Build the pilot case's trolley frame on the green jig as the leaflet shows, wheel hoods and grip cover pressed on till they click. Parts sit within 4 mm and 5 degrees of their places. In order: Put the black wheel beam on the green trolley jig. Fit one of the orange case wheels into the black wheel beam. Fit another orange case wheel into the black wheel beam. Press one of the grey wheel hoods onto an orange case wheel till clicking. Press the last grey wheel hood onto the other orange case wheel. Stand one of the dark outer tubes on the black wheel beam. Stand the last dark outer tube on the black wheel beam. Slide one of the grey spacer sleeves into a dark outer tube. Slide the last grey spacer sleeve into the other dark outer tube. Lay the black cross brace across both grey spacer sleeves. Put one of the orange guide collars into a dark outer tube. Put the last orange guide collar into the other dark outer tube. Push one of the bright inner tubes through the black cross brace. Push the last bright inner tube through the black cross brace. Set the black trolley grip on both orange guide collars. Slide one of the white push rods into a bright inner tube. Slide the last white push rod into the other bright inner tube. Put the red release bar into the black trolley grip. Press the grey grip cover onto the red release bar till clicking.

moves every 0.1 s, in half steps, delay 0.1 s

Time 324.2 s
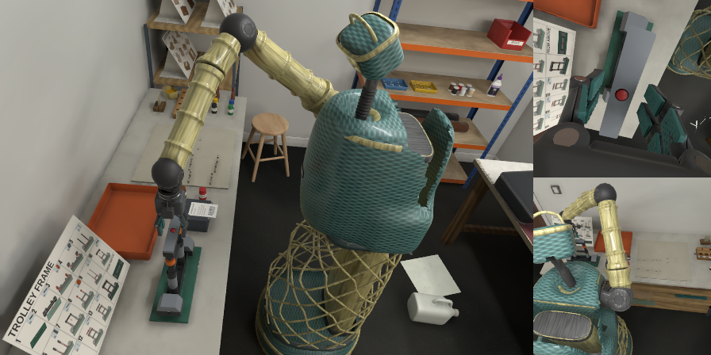C541 R453727446499600500600501498072e495603539

R503432499500500500532
R500430500
R500434500500500500517
R500450500
R500466500
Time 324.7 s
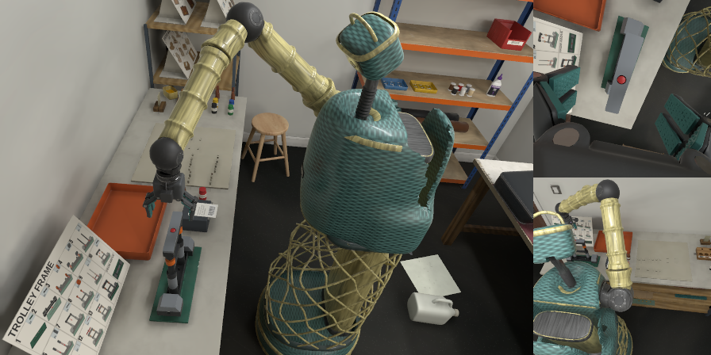C541 R453711446499600500600501498112e499597543

R500484500
hold
hold
hold
hold
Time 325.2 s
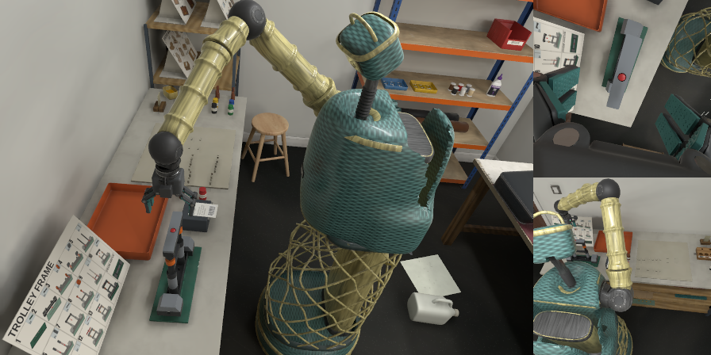C541 R453708446499600500600501498112e500596544

hold
hold
hold
hold
hold
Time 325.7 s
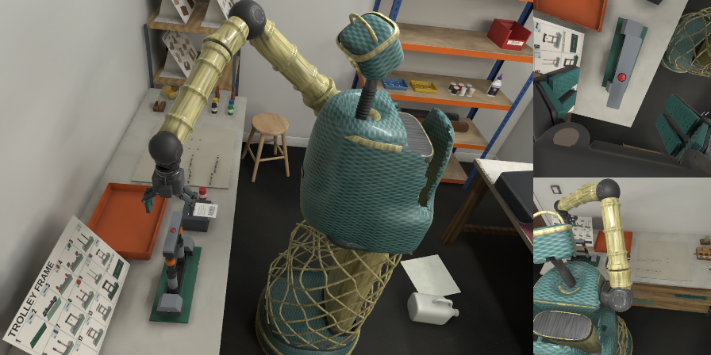C541 R453708446499600500600501498112e500596544

done
